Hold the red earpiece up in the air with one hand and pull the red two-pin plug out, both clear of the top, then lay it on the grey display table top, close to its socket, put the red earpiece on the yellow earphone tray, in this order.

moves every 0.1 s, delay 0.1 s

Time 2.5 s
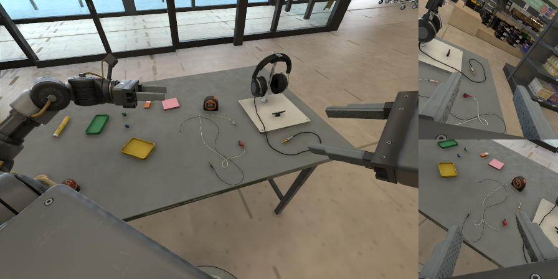C547 R552554306444551566553461575050e648519238 L474576366599512506509474404049e372582308

R498515510497504502466 L524512501507514506500
R497518512496505502500 L524512502507514506500e524496535
R497521514495506502500 L526512502508514507500e532504538
R497523516494506502500 L528513502508515507500
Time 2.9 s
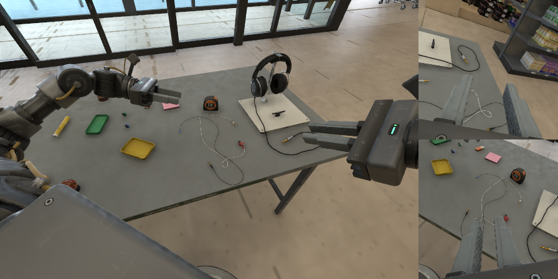C547 R551561311448553566559467573016e646521245 L484580367597521488491484402038e381579322

R497524516494506502500 L529514501508516508500
R497524516495507503500 L529515501508516508500
R497524515495507503500 L528515501509516508500
R497525515494507502500 L528516501509516508500e543482535
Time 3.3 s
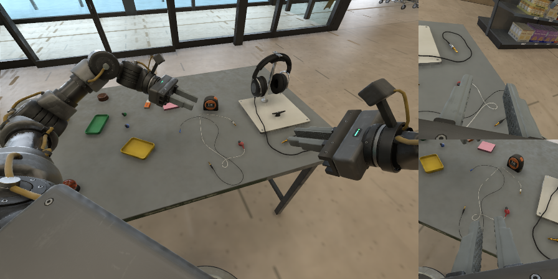C547 R549571317452557567567475570016e642525254 L496587368589533470470494405038e397577338

R496525515494507502500 L527516502509516508500e542474532
R496524515495507502500 L526517502509516508500e542469529
R496525514495506503500 L525518502509516508500e544466527
R496525515495506503500 L525520502509517508500e549464523
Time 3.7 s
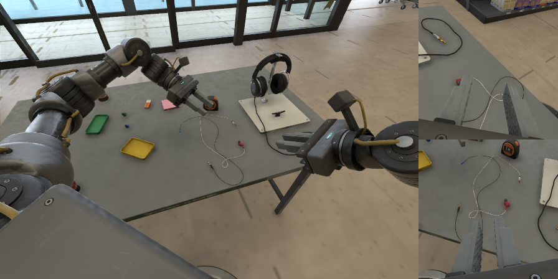C547 R548581323456561566574483565016e638530263 L507594369576546455449501414038e415565350

R497525515494507502500e488510517 L525521502509517508500e553462520
R496525514494507502500e487509517 L525522502509516508500e555464515
R495525514495507502500e488512516 L524523502509516508500e560465511
R495525514495506502500 L523523502509516508500e563468506
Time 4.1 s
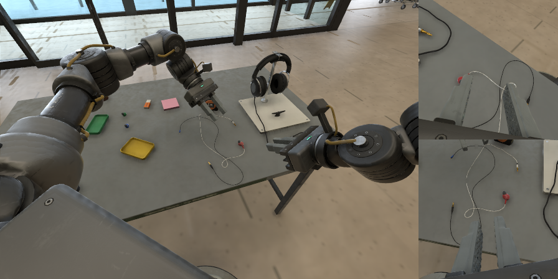C547 R546592330460565565580490559016e633535270 L517603370559559445430504429038e438551357

R497525514495506502500 L523523503509516508500e566471501
R497522512495506502500 L522524504509516508500e567477497
R497520511495506502500 L521524504509516508500e566483491
R497517509496504502500 L520523504509515508500e562492488
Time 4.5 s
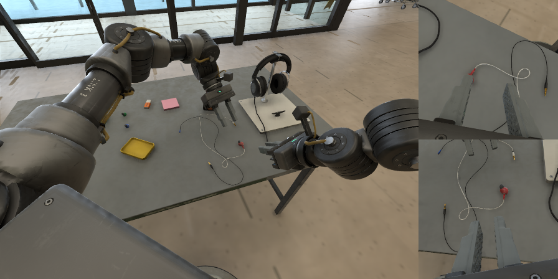C547 R544601335464569563585497552016e629541275 L526612371539571442415503447038e465541356

R497514507497503501500 L519521503508514507500e554499486
R498510505498503501500 L516517502506511506500e541503488
R499506504 L510512502504507504500
R499504502 L505507501503504502500
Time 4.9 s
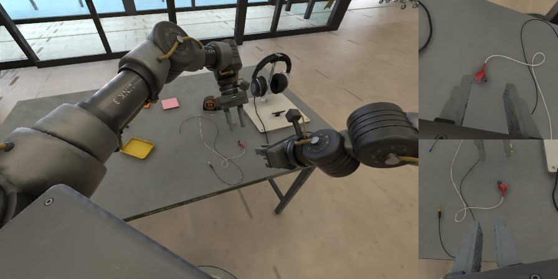C547 R543606338465570562587500549016e626544277 L533618373523579443407500462038e483541351

hold
hold
hold
L501504497500501500495
